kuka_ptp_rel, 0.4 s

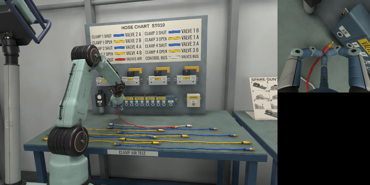R joints 11 13 102 51 27 21, 593 -28 94, 60 22 -77, 32 -95 -3, 10, tips 0 -11 132, 15 8 130, -8 6 132. Torso joints 151. Base. Camera -706 -402 463, 97 16 -19, 15 -99 -4

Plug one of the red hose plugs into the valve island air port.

PTP_REL {A1 -0.35, A2 2.14, A3 -2.85, A4 -1.33, A5 0.21, A6 1.66}
GRIP(0.0)
